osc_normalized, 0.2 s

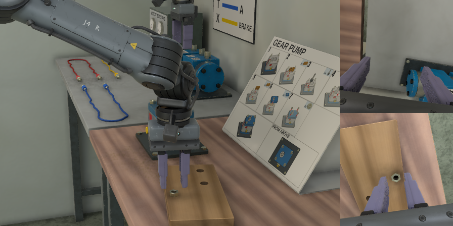R 246 -367 57, 0 0 -100, -98 18 0, 31. L 479 282 215, 0 0 -100, 0 100 0, 94. Base. Camera -37 -1259 500, 28 91 -31, 96 -29 0

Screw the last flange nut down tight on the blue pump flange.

[0.004, -0.001, -0.058, 0.000, 0.000, 0.000, 0.43, 0.000, 0.000, 0.000, 0.000, 0.000, 0.000, -1.00, 0.000, 0.000, 0.000]
